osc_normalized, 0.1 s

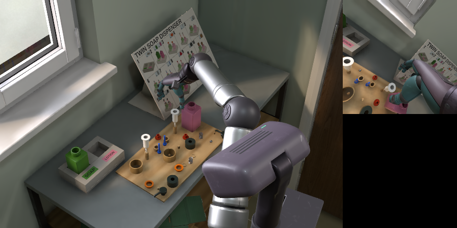R 474 -515 176, 0 0 -100, 98 -20 0, 80, tips 15 -1 124, 24 94 126, 6 94 126, -10 40 66, -21 39 59. Base. Camera -155 716 1354, 34 -66 -67, -89 -45 -1

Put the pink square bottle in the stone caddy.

[-0.062, -0.095, -0.031, 0.003, 0.000, -0.005, -0.67, 0.000, 0.000, 0.000, 0.000, 0.000, 0.000, 0.000, 0.000, 0.000, 0.000, 0.000, 0.000, 0.000, 0.000, 0.000, 0.000, 0.000, 0.000]
